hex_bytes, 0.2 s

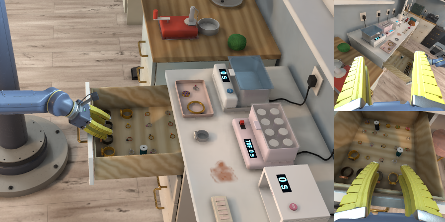R -120 1357 1288, 75 65 15, 19 0 -98, 53. L -2 986 1768, 53 38 -76, -69 -34 -64, 110. Camera 1478, 5 70 72, 100 -8 0

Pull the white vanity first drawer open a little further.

79A7F578A8018007FF86F8007FF7FE801800800000
